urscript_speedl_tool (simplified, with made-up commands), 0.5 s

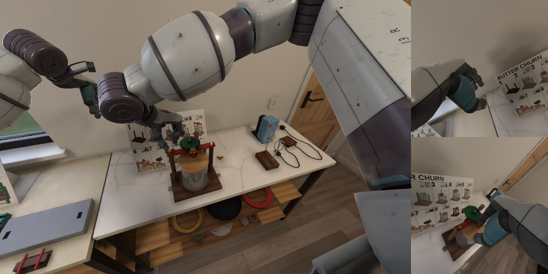R -127 361 403, 0 100 0, 63 0 78, 10, tips 21 36 154, 23 80 155, 9 54 93. L -433 298 529, 0 100 0, 33 0 -94, 36, tips 21 -30 153, 34 -86 155, 9 -86 154. Base. Head -18 40. Camera 678, 0 64 77, 100 0 0

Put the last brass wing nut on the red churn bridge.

right: speedl(in_tool([0.000, 0.000, 0.000, 0.00, 0.00, 0.00]), a=5)
right: rq_move(233)
right: set_thumb([0.000, 0.000, 0.000])
right: set_index([0.000, 0.000, 0.000])
right: set_middle([0.000, 0.000, 0.000])
left: speedl(in_tool([0.000, 0.000, 0.000, 0.00, 0.00, 0.00]), a=5)
left: rq_move(178)
left: set_thumb([0.000, 0.000, 0.000])
left: set_index([0.000, 0.000, 0.000])
left: set_middle([0.000, 0.000, 0.000])
set_base([-0.003, -0.101, 0.004])
set_head([0.00, 0.00])
